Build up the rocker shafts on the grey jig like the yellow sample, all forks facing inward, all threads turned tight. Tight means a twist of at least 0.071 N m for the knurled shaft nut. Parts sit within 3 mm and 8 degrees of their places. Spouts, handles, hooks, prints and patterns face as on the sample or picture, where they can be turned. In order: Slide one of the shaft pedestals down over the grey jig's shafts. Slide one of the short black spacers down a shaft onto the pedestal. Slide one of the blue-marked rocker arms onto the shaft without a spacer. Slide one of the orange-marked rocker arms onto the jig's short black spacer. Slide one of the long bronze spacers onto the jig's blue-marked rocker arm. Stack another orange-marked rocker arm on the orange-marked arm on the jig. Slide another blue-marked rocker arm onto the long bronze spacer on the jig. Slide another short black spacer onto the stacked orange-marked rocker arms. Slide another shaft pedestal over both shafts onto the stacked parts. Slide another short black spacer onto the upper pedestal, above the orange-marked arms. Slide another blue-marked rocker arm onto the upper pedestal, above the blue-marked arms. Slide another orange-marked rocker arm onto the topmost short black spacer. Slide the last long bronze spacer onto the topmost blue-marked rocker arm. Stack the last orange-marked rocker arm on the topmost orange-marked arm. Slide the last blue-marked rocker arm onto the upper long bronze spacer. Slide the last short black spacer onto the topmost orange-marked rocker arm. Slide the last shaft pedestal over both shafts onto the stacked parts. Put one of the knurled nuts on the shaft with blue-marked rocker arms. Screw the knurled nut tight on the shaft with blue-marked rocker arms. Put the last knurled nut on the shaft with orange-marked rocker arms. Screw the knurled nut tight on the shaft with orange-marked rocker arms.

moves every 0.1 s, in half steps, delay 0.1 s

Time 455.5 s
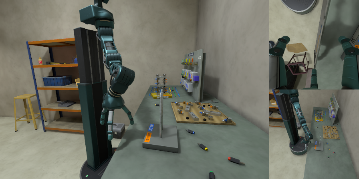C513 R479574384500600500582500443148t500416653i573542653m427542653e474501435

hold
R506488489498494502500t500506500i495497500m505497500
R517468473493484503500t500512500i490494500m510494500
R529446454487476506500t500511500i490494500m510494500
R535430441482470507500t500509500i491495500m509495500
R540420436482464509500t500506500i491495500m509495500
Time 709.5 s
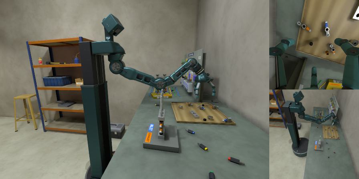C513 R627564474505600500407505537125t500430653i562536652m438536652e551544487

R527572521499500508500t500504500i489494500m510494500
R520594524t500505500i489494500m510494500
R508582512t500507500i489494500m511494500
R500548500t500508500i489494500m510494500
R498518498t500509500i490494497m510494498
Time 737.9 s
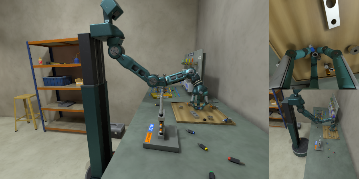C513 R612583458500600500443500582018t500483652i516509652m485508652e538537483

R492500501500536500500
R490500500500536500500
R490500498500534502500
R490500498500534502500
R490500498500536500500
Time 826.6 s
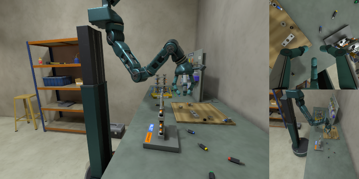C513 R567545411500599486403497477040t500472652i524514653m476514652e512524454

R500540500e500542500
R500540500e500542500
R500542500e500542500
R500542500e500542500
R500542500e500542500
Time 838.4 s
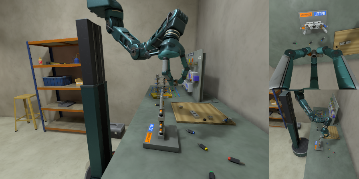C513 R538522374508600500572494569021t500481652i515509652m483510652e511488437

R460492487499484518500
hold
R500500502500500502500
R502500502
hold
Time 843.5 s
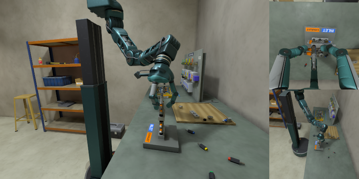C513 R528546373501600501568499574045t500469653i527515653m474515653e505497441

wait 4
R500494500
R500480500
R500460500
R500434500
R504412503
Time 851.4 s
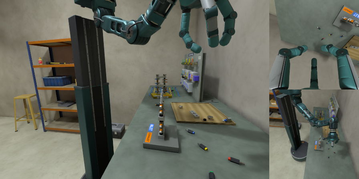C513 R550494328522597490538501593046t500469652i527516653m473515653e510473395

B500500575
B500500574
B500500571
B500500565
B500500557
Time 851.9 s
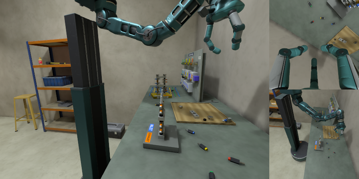C513 R585494363524597496511501599046t500469652i527516653m473515653e528473416

B500500547
R496498499 B500500535
B500500522
R497500495 B500500509
R497502493
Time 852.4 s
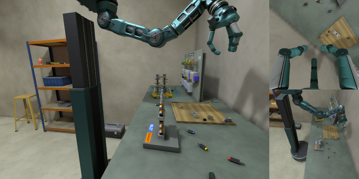C513 R600494387525597500495501600046t500469652i527516653m473515653e536473430

hold
hold
hold
R502498502
hold
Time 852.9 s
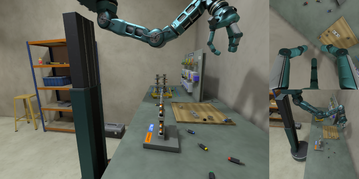C513 R600494387525597500495501600046t500469652i527516653m473515653e536474430

hold
hold
R500502500
R500506500e500508500
R500516500e500516500
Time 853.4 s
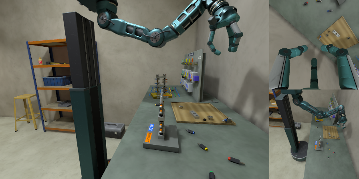C513 R600494387525597500495501600046t500469652i527516653m473515653e536474430

R500524500e500524500
R500532500e500532500
R500540500e500540500
R500546500e500544500
R500552500e498548502
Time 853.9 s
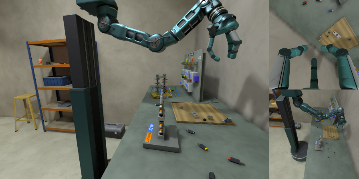C513 R600501387525597500495501600046t500469652i527516653m473515653e536481430

R500550500e498546502
R500540500e500540500
R500540502e500542500
R500542502e500542500
R500540500e500540500
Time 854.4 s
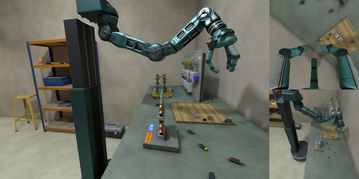C513 R600514387525597500494501600046t500469652i527516653m473515653e535493430

R500540500e500540500
R498540500e500540500
R500538500e500538500
R500536500e500538500
R500536500e500538500
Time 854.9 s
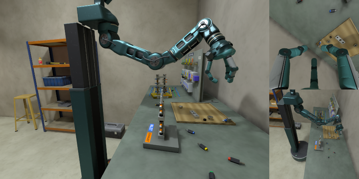C513 R600525387525597500494501600046t500469652i527516653m473515653e535504430

R500538500e500538500
R500538500e500538500
R500538500e500538500
R500536500e500538500
R500540500e500540500
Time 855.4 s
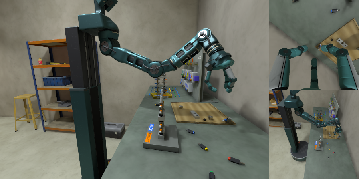C513 R600536387525597500494501600046t500469652i527516653m473515653e535515430

R500538500e500540500
R500542500e500542500
R500542500e500542500
R500542500e500542500
R500540500e500542500
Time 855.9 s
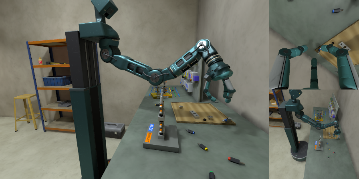C513 R600547387525597500494501600046t500469652i527516653m473515653e535526430

R500542500e500544500
R500544500e500546500
R500544500e500544500
R500540500e500542500
R500534500e502538500
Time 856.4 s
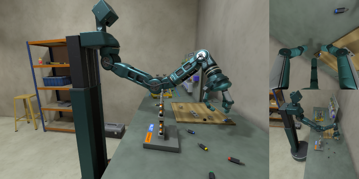C513 R600559387525597500494501600046t500469652i527516653m473515653e535538430

R500528502e502532498
R500518500e502522500
R500508500
hold
hold
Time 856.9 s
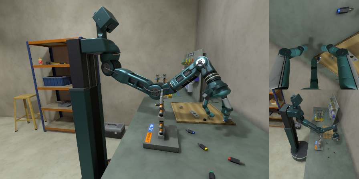C513 R600565387525597500495501600046t500469652i527516653m473515653e536545429

R518490515500494498500
R539478534498486498500
R558468551499480496500
R570466564499476494500
R577476569497472493500
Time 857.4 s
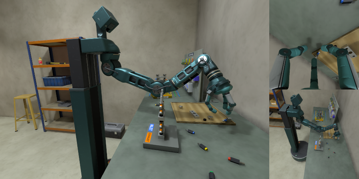C513 R608561393526596502486502599046t500469652i527516653m473515653e539540432

R575500567497474493500
R558542551499480494500
R537576531499486496500
R518584513
R505568505
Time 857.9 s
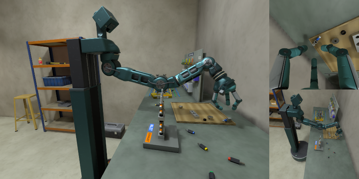C513 R624566408530595506466504594046t500469652i527516653m473515653e543537440

R498540500
R498514500
hold
hold
hold
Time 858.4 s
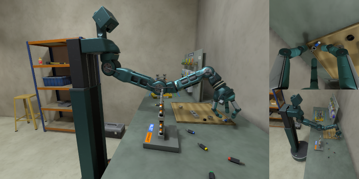C513 R625576409530595506465505594046t500469652i527516653m473515653e542542441

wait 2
R502506502
R506512503
R504520503
R502522502
R500522500
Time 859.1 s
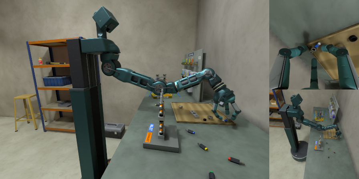C513 R626579409530595507465505594046t500469652i527516653m473515653e542542441

R500516500
hold
R500504500
hold
hold
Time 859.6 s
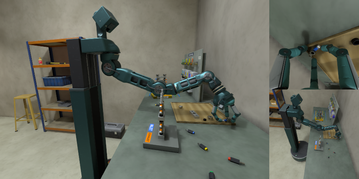C513 R626582409530595506465505594046t500469652i527516653m473515653e541544442

Rt500503500i497498500m503498500
Rt500508500i492496500m508496500
R500502500t500512500i489494500m511494500
Rt500509500i492495500m508496500
R500502500t500503499i496498498m504498498
R500502500t500502499i496498498m504498498
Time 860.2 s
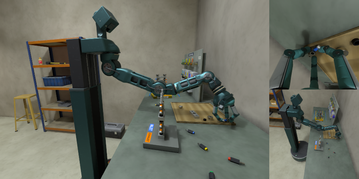C513 R626582409530595506465505594025t500480653i518510653m482510653e541544442

Rt500503499
R500502500
hold
R500502500500502500500
R499502506500506500500
R495502515500510500500
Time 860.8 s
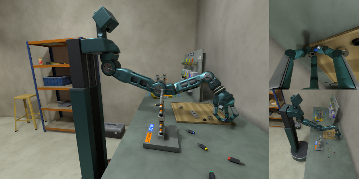C513 R626582409531595506466505594021t500481652i516509651m484509652e541544442

R496502524500514500500
R495502530500518500500
R494502531502520500500
R495502530502520502500
R495502530500520502500
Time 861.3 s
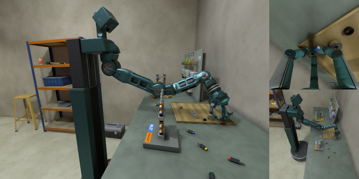C513 R624582416531595501483504598020t500481652i515509651m485509651e542546448

R495502530500520500500
R495502530500518500500
R495500530500518500500
R495500530500520500500
R495502530500520502500
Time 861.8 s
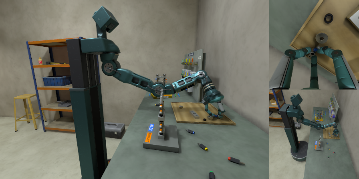C513 R623582423531595496500505600020t500481652i515509651m485509651e542547453

R495502530502520502500
R495500530502520500500
R495500530500518500500
R497502528500518500500
R496502524500516500500
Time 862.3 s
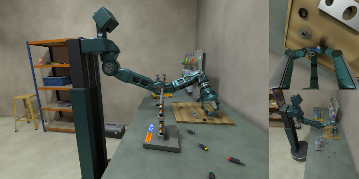C513 R621582431530595490518505598020t500481652i515509651m485509651e544546459

R496500520500512500500
hold
R500502502500502502500
hold
hold
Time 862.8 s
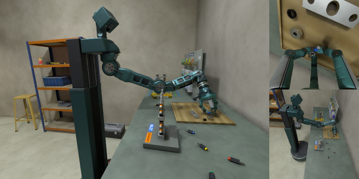C513 R621582434528595488525505597020t500481652i515509651m485509651e545544462

Rt500502499
R500500500t500499499i502501500m499501500
Rt500493500i507504501m493504501
Rt500489500i511506501m489506501
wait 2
Ri505503501
